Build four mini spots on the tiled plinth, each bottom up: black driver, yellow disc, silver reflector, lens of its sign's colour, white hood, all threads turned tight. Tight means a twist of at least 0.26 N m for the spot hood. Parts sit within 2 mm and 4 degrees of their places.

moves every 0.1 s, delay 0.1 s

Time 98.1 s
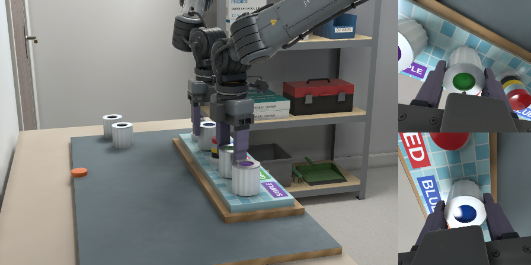C517 R506598573500600500401500483054e501518656 L517598527500600500459500591054e580496486

R500500501500553500500 L502500500500552500500
R500500500501554500500 L502500500500553500500
R500500500501554500500 L502500500500553500500
R500500500500553500500 L502500500500553500500
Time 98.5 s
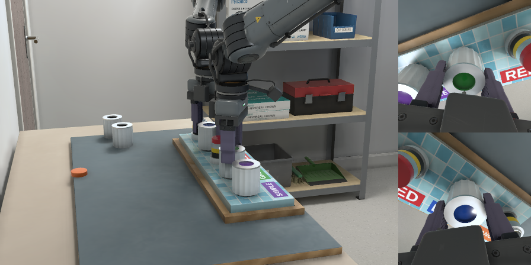C517 R506598573500600500421500561054e509519659 L517598527500600500538500592054e569493475

R500500500500553500500 L502500500500553500500
R500500500500553500500 L502500499500553499500
R501500500500553500500 L501500499500553499500
R501500500500554500500e512501495 L501500499500553500500
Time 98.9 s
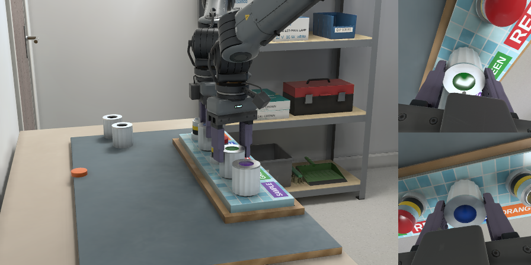C517 R506598573500600500500500600054e517519659 L517598527500600500596500527054e558490469

R501500500500554500500 L501500499500553499500
R501500500500553500500 L501500499500553499500
R501500500500553499500 L501500499500552499500
R500500499499553499500 L501500499500553499500
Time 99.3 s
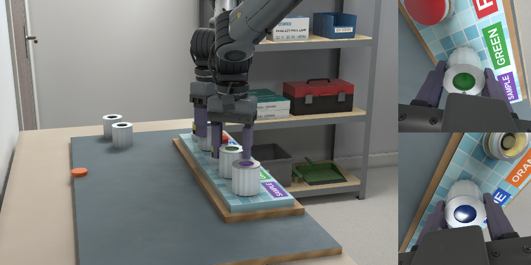C517 R506598573499600501566500575054e522519656 L517598527500600500590500457054e552489466

R500500499500553500500e520497487 L501500499500553499500
R500500499500554500500 L500500499500551499500
R500500499500554500500 L500500499500544499500
R500500499500552500500e526493480 L500500500500536500500
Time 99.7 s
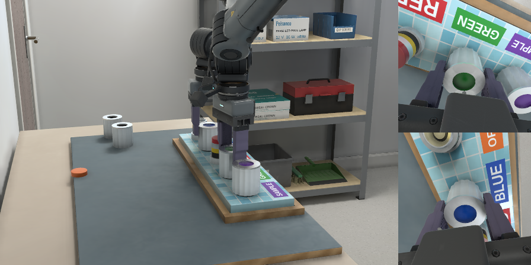C517 R506598573500600501600500504054e531518650 L518598527500600500534500406054e545487464

R500500499500543501500 L500500500500528500500
R500500499500535501500 L500500500500521500500
R500500500500527501500e515494489 L499500500500513500500
R500500500500521501500e507497495 L498500500500506500504
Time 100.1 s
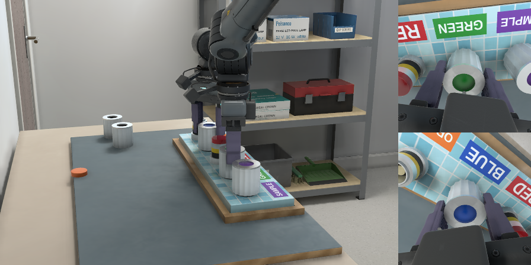C517 R506598573500600501581500441054e541515642 L518599527501600500493500400055e541486463

R500500499500512500500
R498500498
R498500498500501501500
hold
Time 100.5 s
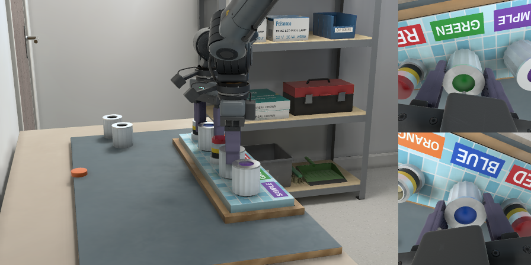C517 R507599573501600501568500427053e543514640 L518599527501600500489500401054e541486463

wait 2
R498500498500508501490
R498500498500516501500e503499497
R498500499500518501500e500501501
R499500500500515501500e498501502
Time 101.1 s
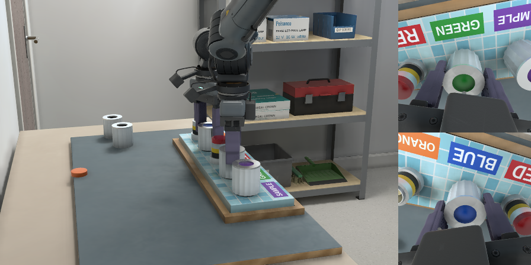C517 R506599573501600500559500419055e543514640 L518599527501600500489500401054e541486463

R499500499500511501500
hold
hold
hold
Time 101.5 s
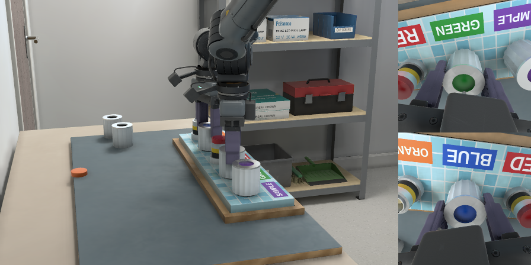C517 R506599573500600500551500414054e543514640 L518599527501600500488500401054e541486463

hold
L500500499500500500500
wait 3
R499500500500502500516 L499500500500500500516
R499500500500501500500 L498500500500500501500
R499500500500500500500
hold
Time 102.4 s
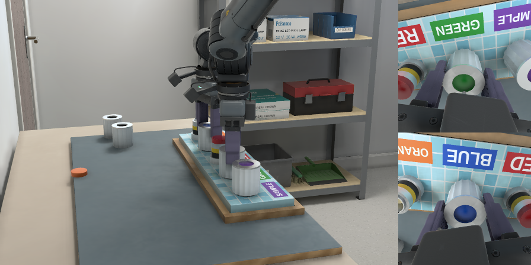C517 R506599573500600500551500414054e543514640 L518599526501600500488500401056e541486463

R500500500
hold
hold
hold
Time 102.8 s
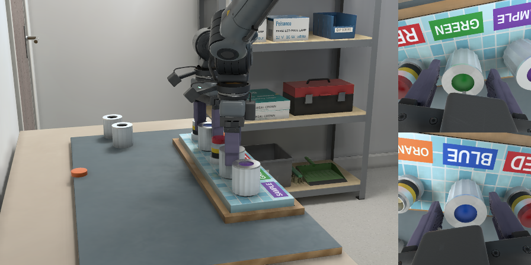C517 R506599573500600500551500414070e543514640 L518599526501600500488500401070e541486463

L499500501
hold
L499500501
hold
hold
